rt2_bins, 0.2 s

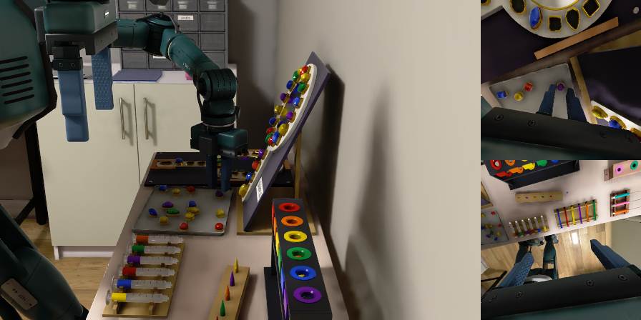R 301 -294 1122, 0 0 -100, 0 -100 0, 110. L 426 178 836, 0 0 -100, 82 -57 0, 22. Base. Camera 458 -885 1290, 1 94 -35, 100 -1 1

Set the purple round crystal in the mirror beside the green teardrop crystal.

0 128 128 128 128 128 128 0 128 128 122 128 128 128 204 128 128 128
